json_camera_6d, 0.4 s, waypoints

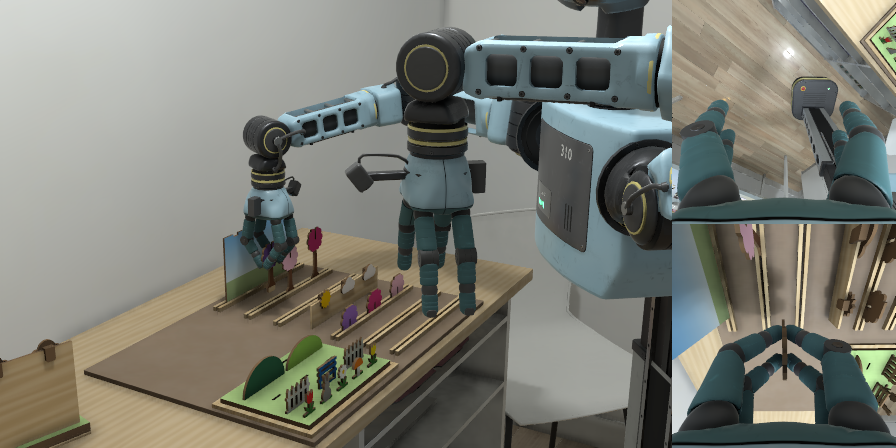R -117 61 1663, 0 96 30, 85 15 -50, 0, tips 18 -6 130, 19 7 130, -19 7 131, -19 -7 130. L 101 57 962, 1 95 30, -12 -29 95, 112, tips 19 66 131, 19 -66 131, -19 -66 131, -19 66 131. Base. Camera 676, -1 -95 -30
{"right": {"position": [-0.117, 0.061, 1.663], "rotation": [0.519, -0.255, 0.816, 0.855, 0.151, -0.497], "gripper": 0.000, "thumb": [0.018, -0.006, 0.130], "index": [0.019, 0.007, 0.130], "middle": [-0.019, 0.007, 0.131], "ring": [-0.019, -0.007, 0.130]}, "left": {"position": [0.101, 0.057, 0.962], "rotation": [-0.993, 0.045, -0.111, -0.119, -0.295, 0.948], "gripper": 0.112, "thumb": [0.019, 0.066, 0.131], "index": [0.019, -0.066, 0.131], "middle": [-0.019, -0.066, 0.131], "ring": [-0.019, 0.066, 0.131]}, "base": [0.000, 0.000, 0.000]}

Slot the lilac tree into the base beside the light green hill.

{"right": {"position": [-0.031, 0.100, 1.507], "rotation": [0.519, -0.247, 0.818, 0.855, 0.147, -0.498], "gripper": 0.000, "thumb": [0.018, 0.017, 0.114], "index": [0.019, -0.027, 0.104], "middle": [-0.019, -0.031, 0.102], "ring": [-0.019, 0.030, 0.102]}, "left": {"position": [0.101, 0.057, 0.962], "rotation": [-0.993, 0.043, -0.111, -0.119, -0.295, 0.948], "gripper": 0.112, "thumb": [0.019, 0.066, 0.131], "index": [0.019, -0.066, 0.131], "middle": [-0.019, -0.066, 0.131], "ring": [-0.019, 0.066, 0.131]}, "base": [0.000, 0.000, 0.000]}
